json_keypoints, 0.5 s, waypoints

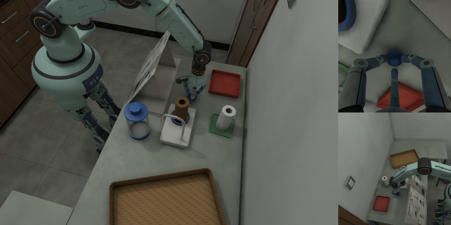R 577 140 44, -2 -3 -100, -25 97 -2, 36, tips 0 -26 147, 22 13 146, -23 13 147. Base. Camera 712 -509 828, -21 52 -83, 91 41 3
{"arm": {"points": [579.8, 144.0, 164.2, 583.9, 113.3, 44.9, 570.2, 167.6, 43.6], "thumb": [0.0, -26.3, 146.8], "index": [22.3, 12.8, 146.2], "middle": [-22.5, 12.9, 146.7]}, "base": [0.0, 0.0, 0.000]}

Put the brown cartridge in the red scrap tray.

{"arm": {"points": [575.9, 109.4, 272.9, 590.8, 57.1, 156.4, 570.0, 146.5, 150.0], "thumb": [0.0, -44.5, 146.8], "index": [39.3, 22.7, 146.4], "middle": [-39.2, 22.3, 146.7]}, "base": [0.0, -0.1, 0.000]}
